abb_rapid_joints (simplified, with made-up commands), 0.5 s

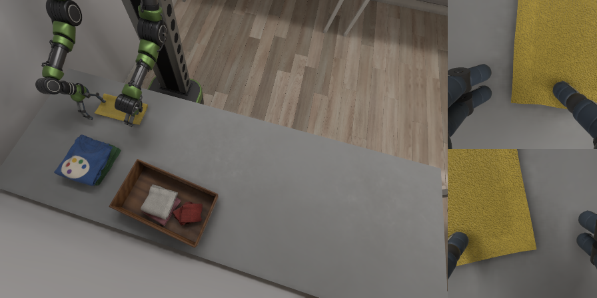R joints -5 16 62 21 -108 3, 508 -105 826, 15 32 -94, 99 -9 13, 107, tips 0 -63 146, 12 61 147, -12 61 147. L joints -3 13 66 18 -109 -5, 503 116 828, 17 -35 -92, -98 0 -18, 59, tips 0 39 145, 12 -38 147, -12 -37 147. Torso joints 762. Base. Camera 887 732 1835, -33 -9 -94, -28 96 1
T_ROB_R: MoveAbsJ [-4.7,15.6,62.4,21.1,-108.4,2.6], v10, fine, tool0;
T_ROB_R: g_MoveTo 106.5;
T_ROB_R: Set_thumb [0.0,-62.6,146.0];
T_ROB_R: Set_index [11.5,61.0,146.8];
T_ROB_R: Set_middle [-11.5,61.1,146.7];
T_ROB_L: MoveAbsJ [-3.3,13.5,65.8,18.2,-108.8,-4.7], v10, fine, tool0;
T_ROB_L: g_MoveTo 59.3;
T_ROB_L: Set_thumb [0.0,38.8,145.4];
T_ROB_L: Set_index [11.5,-37.7,146.7];
T_ROB_L: Set_middle [-11.5,-37.5,146.7];
Set_torso [762.4];
Set_base [0.0,0.0,0.0];

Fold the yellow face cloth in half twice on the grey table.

T_ROB_R: MoveAbsJ [-6.8,11.3,69.8,29.8,-105.1,24.6], v80, fine, tool0;
T_ROB_R: g_MoveTo 108.2;
T_ROB_R: Set_thumb [0.0,-63.4,145.9];
T_ROB_R: Set_index [11.5,61.9,146.6];
T_ROB_R: Set_middle [-11.5,62.1,146.7];
T_ROB_L: MoveAbsJ [-2.9,2.8,81.9,19.3,-106.7,-6.7], v150, fine, tool0;
T_ROB_L: g_MoveTo 59.9;
T_ROB_L: Set_thumb [0.0,39.1,145.4];
T_ROB_L: Set_index [11.5,-38.1,146.8];
T_ROB_L: Set_middle [-11.5,-37.9,146.8];
